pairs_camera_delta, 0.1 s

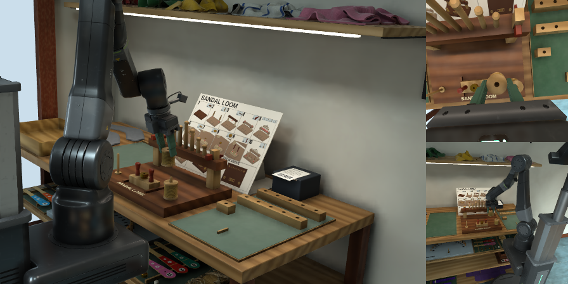R -140 26 1623, 15 89 43, 67 22 -70, 42. Base. Camera 626, 5 -96 -26

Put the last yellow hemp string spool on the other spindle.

position x=-43 y=-15 z=+34 rotation rx=+0.2 ry=-0.2 rz=+0.4 grip=-10
